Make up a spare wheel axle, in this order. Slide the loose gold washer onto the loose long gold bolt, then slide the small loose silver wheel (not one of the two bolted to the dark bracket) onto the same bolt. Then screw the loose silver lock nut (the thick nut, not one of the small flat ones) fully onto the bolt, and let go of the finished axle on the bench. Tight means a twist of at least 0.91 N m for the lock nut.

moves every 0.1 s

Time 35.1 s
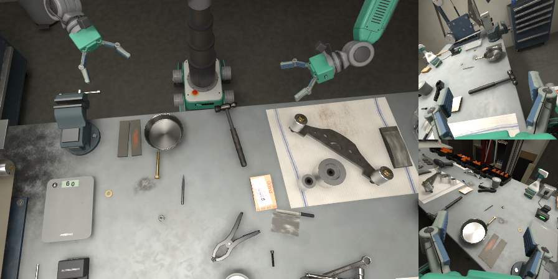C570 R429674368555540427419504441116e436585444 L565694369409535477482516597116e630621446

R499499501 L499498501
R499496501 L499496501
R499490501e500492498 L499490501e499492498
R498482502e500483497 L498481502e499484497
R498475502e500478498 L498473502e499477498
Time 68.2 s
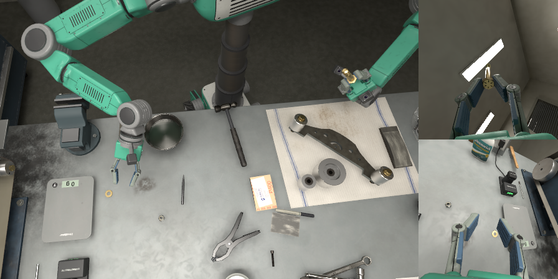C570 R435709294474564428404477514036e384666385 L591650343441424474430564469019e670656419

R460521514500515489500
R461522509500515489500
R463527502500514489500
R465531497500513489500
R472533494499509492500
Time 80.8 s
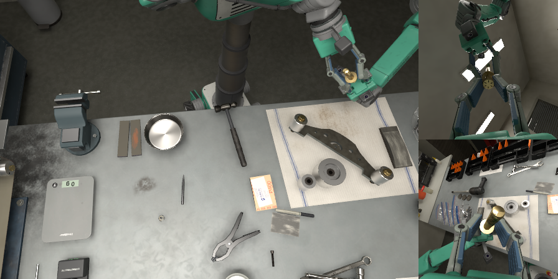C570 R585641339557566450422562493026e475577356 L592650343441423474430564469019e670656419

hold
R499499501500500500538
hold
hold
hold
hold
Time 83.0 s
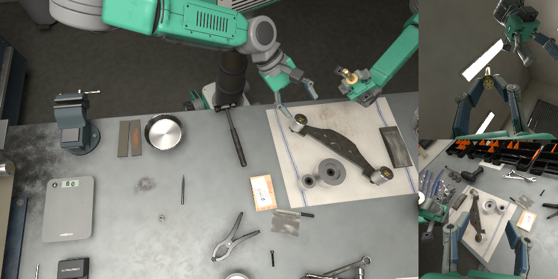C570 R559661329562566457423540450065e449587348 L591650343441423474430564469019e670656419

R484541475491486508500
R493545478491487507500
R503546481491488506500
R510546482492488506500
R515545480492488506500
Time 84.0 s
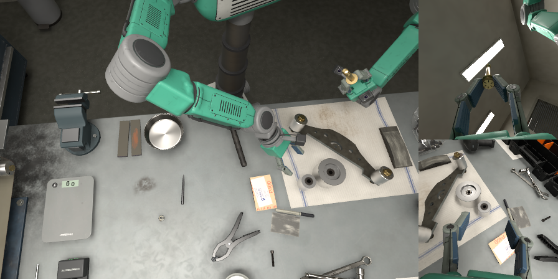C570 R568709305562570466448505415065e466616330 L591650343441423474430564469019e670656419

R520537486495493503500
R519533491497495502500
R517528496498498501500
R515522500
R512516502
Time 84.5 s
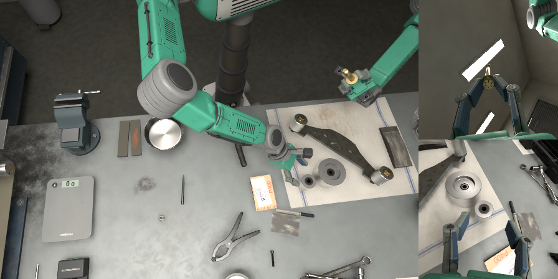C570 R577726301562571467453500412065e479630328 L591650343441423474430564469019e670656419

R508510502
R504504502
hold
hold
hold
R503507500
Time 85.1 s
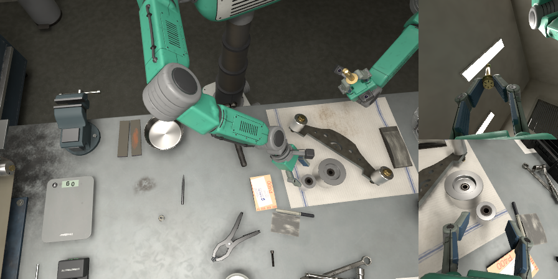C570 R579728301562571467453500412065e481634327 L591650343441423474430564469019e670656419

R507515499500499500500
R510520498
R512520497
R513520496
R513518496
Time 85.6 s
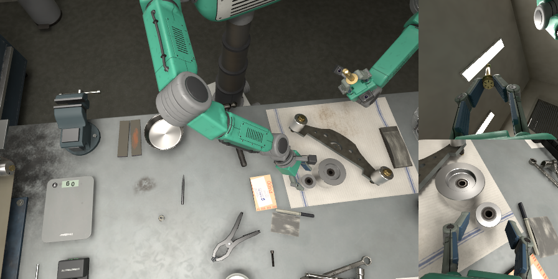C570 R584737299562571467454500411065e487643328 L591650343441423474430564469019e670656419

R510514496
R507509497
R503504498
hold
R499498501
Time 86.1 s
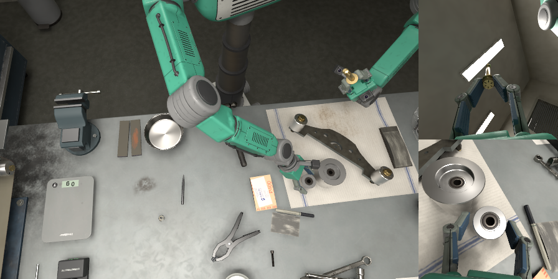C570 R588744297562571467453500411065e492648329 L592650343441423474430564469019e670656419

hold
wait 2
R498498501500500500460
R498498501500500500460
R499498501500500500460
R499499501
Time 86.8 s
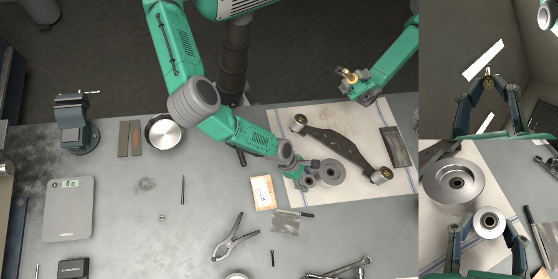C570 R588743297562571467453500412050e492648329 L592650343441423474430564469019e670656419

R499499501500500500460
R499499501500500499490
R499495501500500499490
R498488501500500500490
R499478500
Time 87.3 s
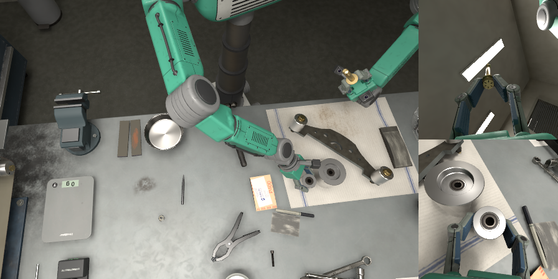C570 R588742297563571467453500412050e491647329 L592650343441423474430564469019e670656419

R499468501
R497459503500501499500
R493452505501502499500e497458503
R488448506503504498500e492453505
R483447508504506497500e485456505
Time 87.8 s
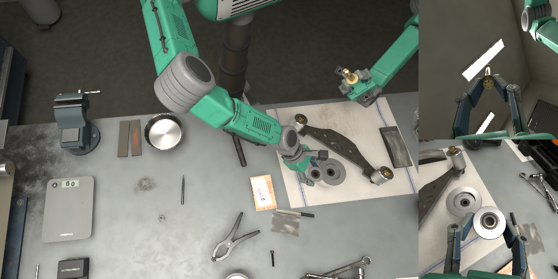C570 R585719299563570466450503414050e488627330 L592650343441423474430564469019e670656419

R478450511505508496500e477461505
R475451513506510495500
R472453513507511495500
R471453514507511495500
R472453514507510494500
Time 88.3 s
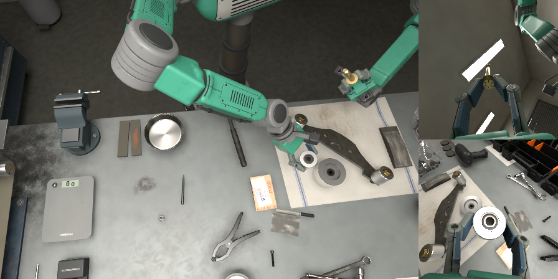C570 R573696304562569463437516424050e471609333 L591650343441423474430564469019e670656419

R472453515507510494500
R472454514507511495500
R473454514507511495500
R473453514507511495500
R474452515507511494500
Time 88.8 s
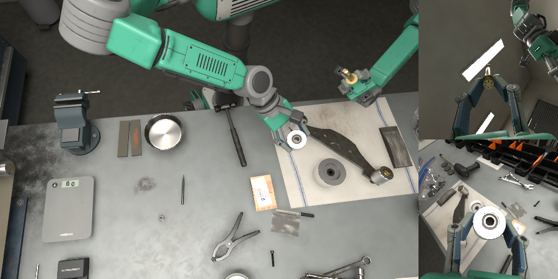C570 R559673312562567459426531440050e452594343 L591650343441423474430564469019e670656419

R476451515507511494500e474471528
R480450514508512494500e479471530
R486448513508512494500e484474530
R493446513508512494500e488479527
R498445513508513494500
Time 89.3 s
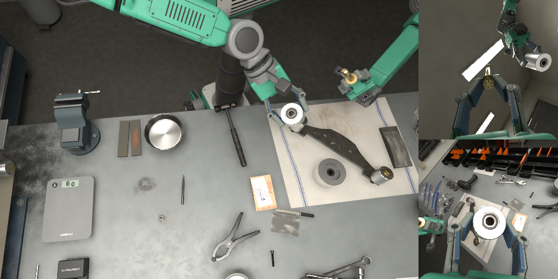C570 R550645319560566455420548464050e440580359 L591650343441423474430564469019e670656419

R502444512508513494500
R505445512508513493500
R508446513508513493500e501495506
R513454515507511494500e509496501
R520466517506509496500e519496497
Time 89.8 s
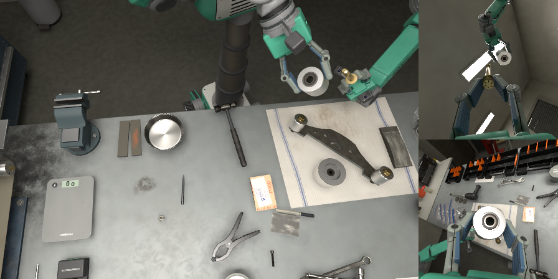C570 R554619326557566452421560490050e439574366 L591650343441423474430564469019e670656419

R526480517503506497500e525495495
R526493515501503498500
R522499513
R516501510
R510500507
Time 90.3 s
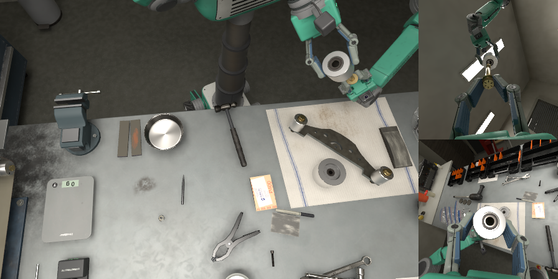C570 R566617331556566451422562494050e451571366 L592650343441423474430564469019e670656419

R503499504
hold
hold
hold
R502501503500500499500
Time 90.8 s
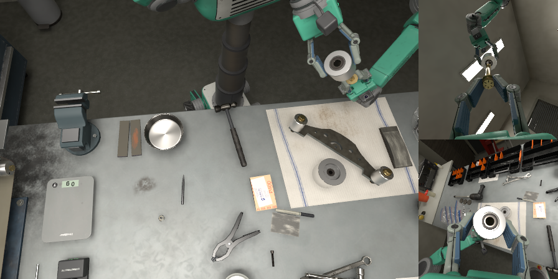C570 R566618332556566451422562494050e452570366 L591650343441423474430564469019e670656419

R506504504501500499500
R507507505
R507507505
R505507505
R504506504
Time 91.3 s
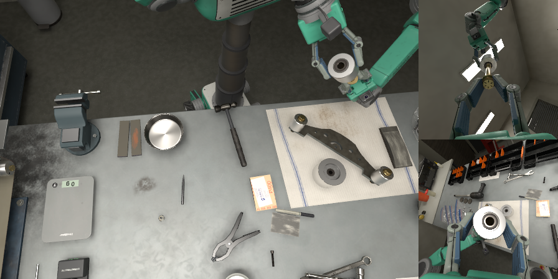C570 R571622333557566451422562495050e456570366 L591650343441423474430564469019e670656419

R502503503
hold
hold
hold
R502502503
R506507505
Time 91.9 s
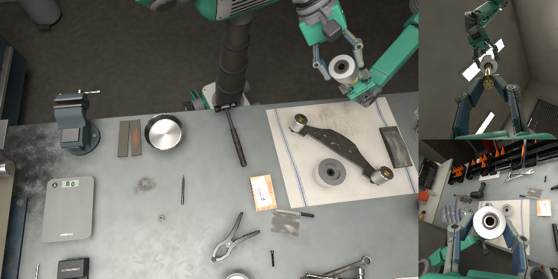C570 R572624334557566451422563495050e458570366 L591650343441423474430564469019e670656419

R510512507
R512514508
R513515508499500500500
R512515508
R512515508
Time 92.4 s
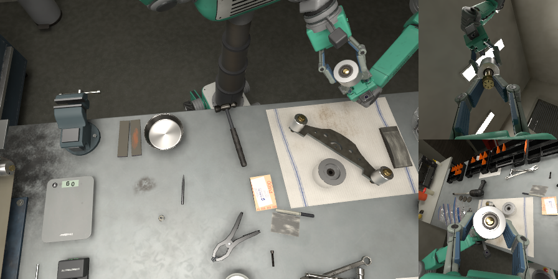C570 R578632337556566451422562494050e467569367 L592650343441423474430564469019e670656419

R511514508
R509512507
R506508505
R503503504
R499499502
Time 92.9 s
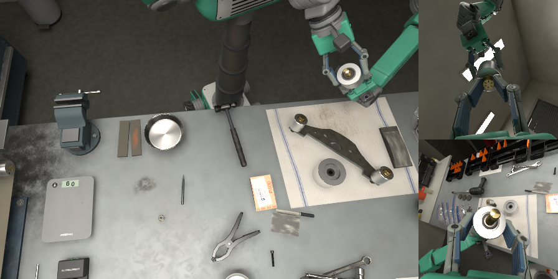C570 R583638339556566451422562494050e474569367 L592650343441423474430564469019e670656419

hold
hold
R498498501
R499499501500500499515
hold
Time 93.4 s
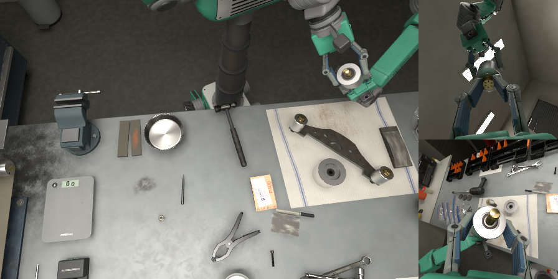C570 R583639339557566451422563494050e474569366 L592650343441423474430564469019e670656419

R498498501
hold
hold
hold
R498498502
R495496507
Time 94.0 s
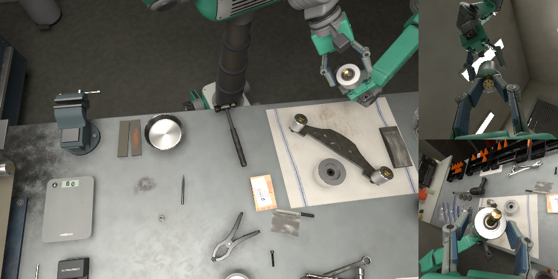C570 R583638339557566451422563494065e474569367 L592650343441424474430565469019e670656419

R492493514
R487490522
R481488526500500501500
R469493518501499503500
R458500504502497505500
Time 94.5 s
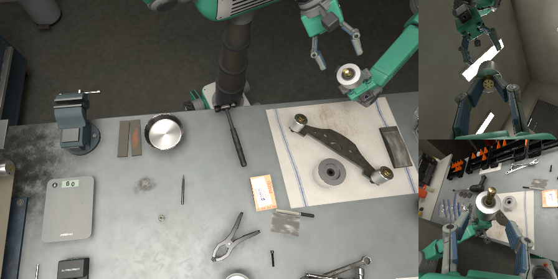C570 R576634349556567451421561494065e466566371 L592650343441423474430564469019e670656419

R455508485503496507500
R458514470504496507500
R461518464504496507500
R462518464504496507500
R462518465504496507500
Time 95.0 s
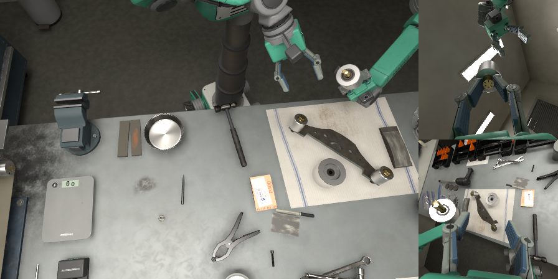C570 R554642335551576460415552491065e445576361 L591650343441424474430565469019e670656419

R462518466503496507500
R462521468503496507500
R463523471503496508500
R463526473503496508500
R463529476503496507500 L499497502499500501500
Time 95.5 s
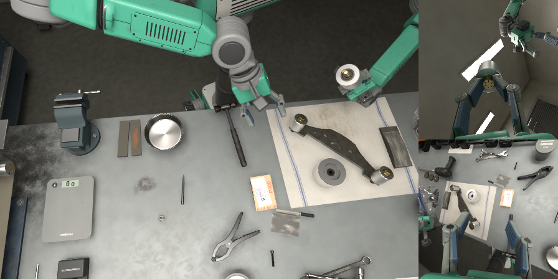C570 R534654318543585469410542487065e430590354 L591650343441424474430565469019e670656419

R464531478503496507500 L497497503498500503500
R464532479503496507500 L495497505497500505500
R464532479503496507500 L492498507497500508500
R463532479503496508500 L490498507496500510500
R464532480503496508500 L489498508495501510500
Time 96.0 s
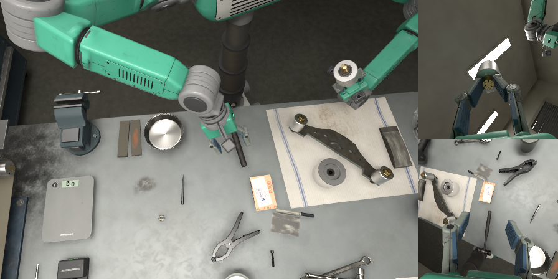C570 R517670307536590477407533483065e419604351 L589650344447418477425557467019e667661416

R464532480503496507500 L490498508495500510500
R464532480503496507500 L490498508496500510500
R464532480502496507500 L490498508496500510500
R465532480502496508500 L491498508495500510500
R465532480503496508500 L491498509495500510500
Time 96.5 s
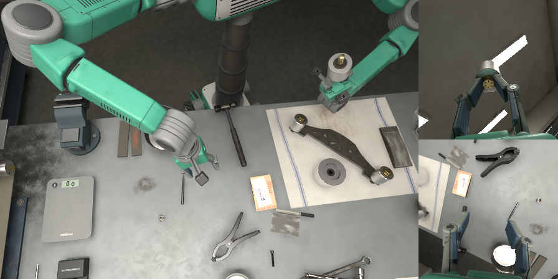C570 R495690295524596486405521476065e415613349 L583650348465408485415538463019e659670411

R465531480503497507500 L491498508495500510500
R464531480503497507500 L491498508495500510500
R464531479503496507500 L490498508495500510500
R464532479503495508500 L490498508496500509500
R465532480502496508500 L491498508496500509500
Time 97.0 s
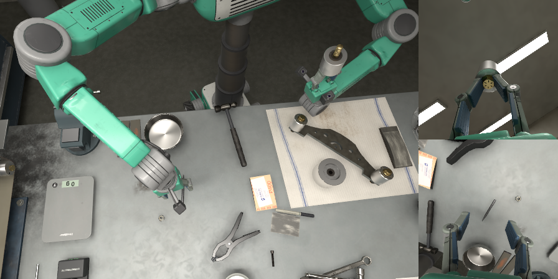C570 R476708283513599494405510470065e416621345 L577651351482402492410519460019e650678407

R465532480502496507500 L492497508496500509500
R467532480502496506500 L493498507497500507500
R471534481502497506500 L495497505497500505500
R479534483501498505500 L498498504
R488533485501498504500
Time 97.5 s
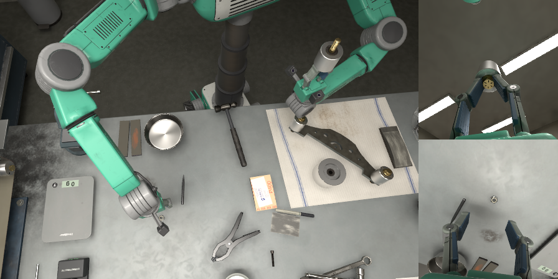C570 R460725273503600500406502465065e423630338 L574651353493400497409507460019e643682405

R496529489
R501525492
R502518495
R502512498
R502505500
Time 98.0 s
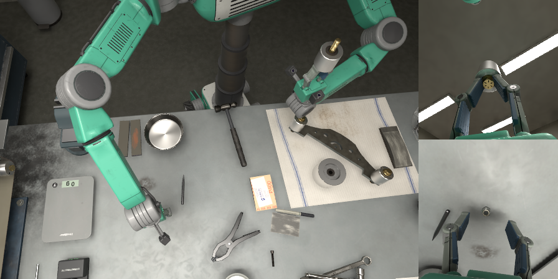C570 R458740267500600501407500464066e430639334 L574651353493400497409507460019e644682405

hold
hold
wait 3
R501497502 L501497502
R502496503 L502496503
hold
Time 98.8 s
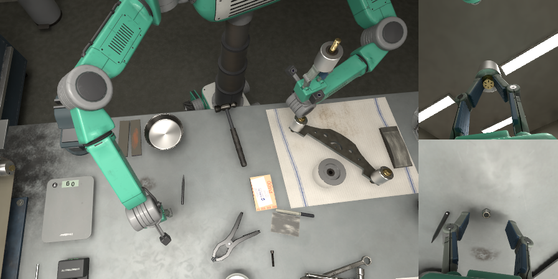C570 R458741267500600500407500464065e431639334 L574651353493400497409507460019e644682405

hold
hold
R500498502500500500469 L501497502
hold
hold
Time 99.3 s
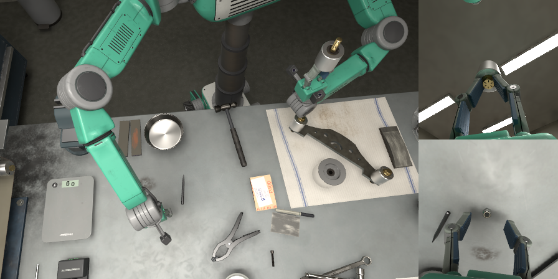C570 R459741267500600500407500464060e431639334 L575651354493400497409507459019e644682405

hold
hold
hold
hold
R501502503500495500500
R501509503500488501500
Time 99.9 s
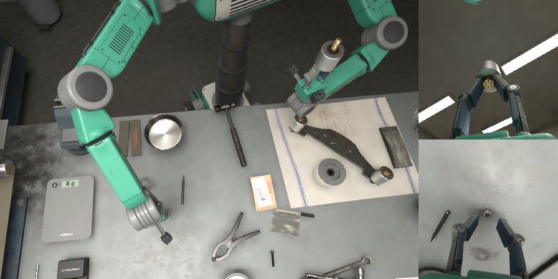C570 R459741267500600500408500461034e431640334 L575651354493400497409507460019e644682405

R501515503499485501500
R502517503499487500500
R501515503500491500500
R501511502
R500506502
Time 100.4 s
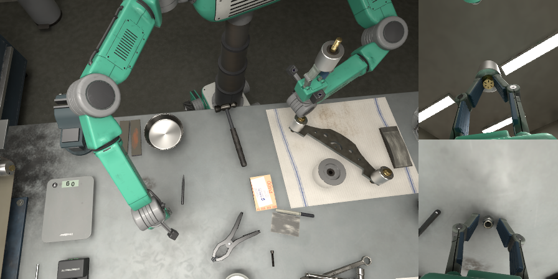C570 R459751268500600501417500444034e433645332 L575651354493400497409507460019e644682405

hold
hold
R500497502499500500466
hold
R501498502500500500500
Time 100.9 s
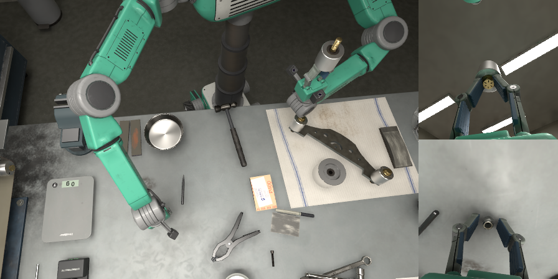C570 R459751268500600500417500444034e433646332 L575651354493400497409507460019e644682405

hold
hold
hold
R500497502
R500492502 L500497502500507501500
R500484502 L501497502501516501500
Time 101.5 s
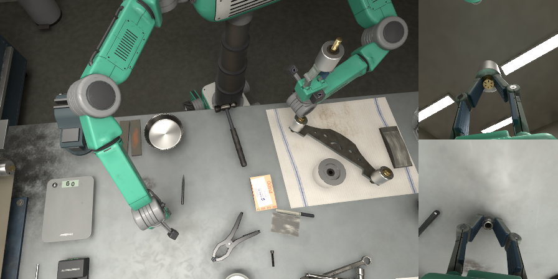C570 R459751268500600500417500444019e433645332 L575651354493400497408507460019e644682405

R501474503 L501497502502525501500
R503465505500499500500 L502497503502532501500e498498498
R509456508500497500500 L501497502502535501500
R514450512500494500500 L502497502502536501500
R520450517500491500500 L501497502502537501500
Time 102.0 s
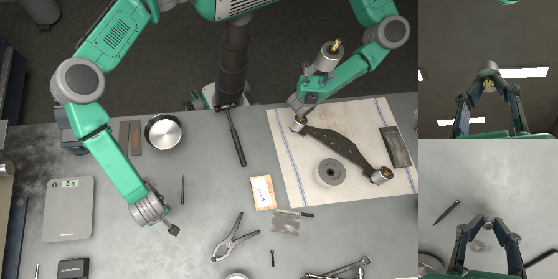C570 R462732270500600499419500441019e427634336 L575651353494400497402506519019e644679404

R525452520501489499500 L501497501502537501500e497504500
R529454523501488499500 L501497501502536501500
R531455524500487499500 L502498501502536501500
R531456525500487500500 L501497501502537502500e497499497
R530456525501487500500 L500497501502537502500e496507501
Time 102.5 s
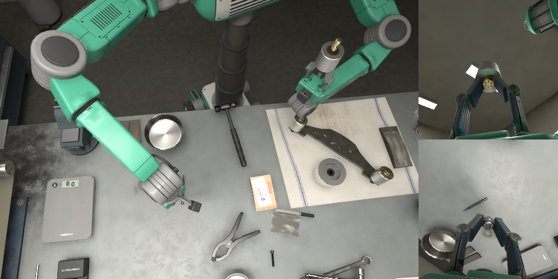C570 R475711280502600499433500426019e423621340 L575651353493400498430503571019e644679404

R531456525501487499500 L500497501502536501500
R532456524500486499500 L500497501502536501500
R532457524500486499500 L500497501503537501500e498497497
R531456524501487499500 L500497501503537501500e498505501
R531456525501487499500 L500498501502536501500
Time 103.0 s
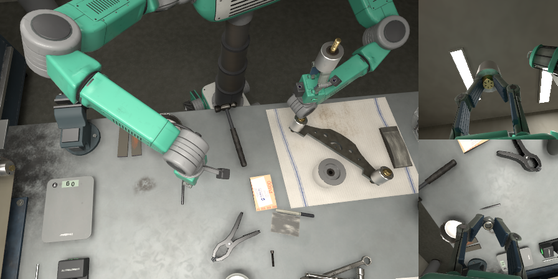C570 R493687292503600499455501411019e426611343 L575650352494400497497497600019e644680404

R531456525500487500500 L500498502502536501500
R530457525500487500500 L500497502502537501500e497496496
R530456524500487499500 L500497502502537501500e497504500
R531457524500487499500 L500497501502536501500
R531457525500487499500 L499497501503536501500
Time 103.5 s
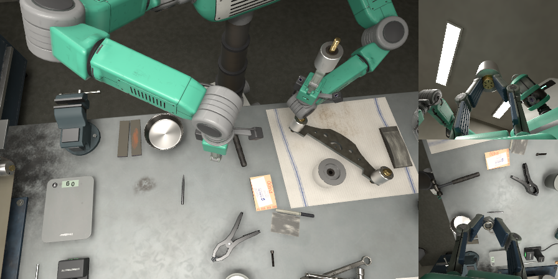C570 R509665304504600500477501403019e433600345 L575651352494400498559494580019e643680403

R531456525500487499500 L499497502502537501500e497497497
R530457524500487499500 L499497503502537501500e497505501
R530457524500487499500 L499497502502536501500
R530457525500486499500 L500497502503536501500
R531457525500486499500 L500497502502537501500e498497497
